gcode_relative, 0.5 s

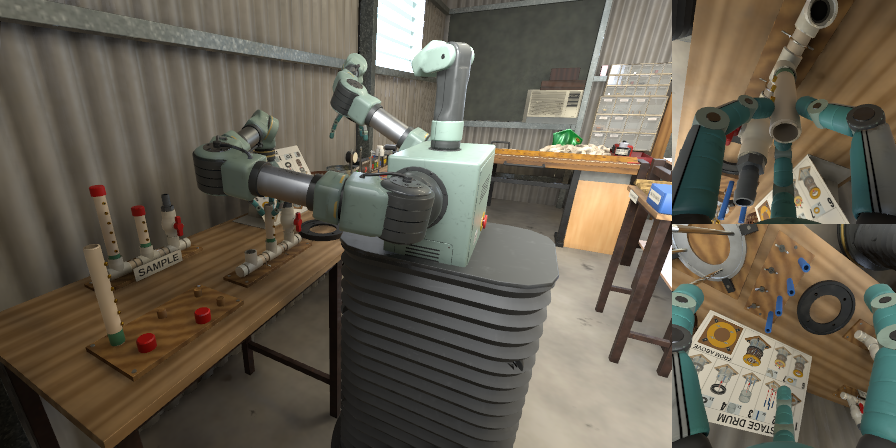R 463 -439 345, 0 0 -100, 0 100 0, 142, tips 0 -82 147, 71 41 147, -71 41 147. L 506 29 168, 1 -2 -100, 53 85 -2, 23, tips 0 21 145, 15 -10 146, -17 -11 146. Base. Camera -128 761 482, 45 -82 -35, -87 -49 0

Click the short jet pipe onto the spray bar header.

T2 G91 G1 X1.1 Y19.9 Z57.3 A0.0 B0.1 C1.5 S45.4
T2 M100 (thumb) 0.0 8.7 1.7
T2 M100 (index) 12.6 -6.2 1.6
T2 M100 (middle) -8.7 -4.2 0.7
